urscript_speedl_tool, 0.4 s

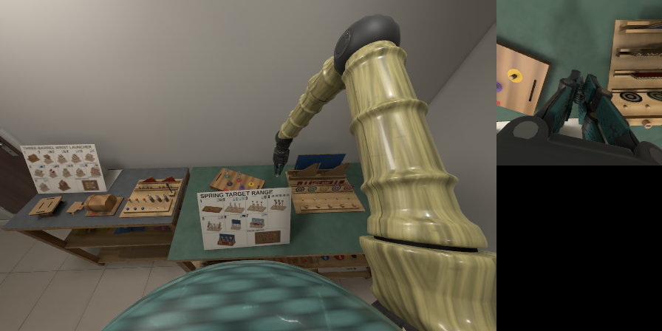R 179 717 673, 1 100 0, 96 -1 -27, 10. Base. Camera 1665, 0 71 70, 100 0 0

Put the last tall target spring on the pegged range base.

speedl(in_tool([-0.023, -0.232, 0.005, 0.00, -0.01, 0.16]), a=5)
rq_move(255)
set_base([0.000, 0.000, 0.000])
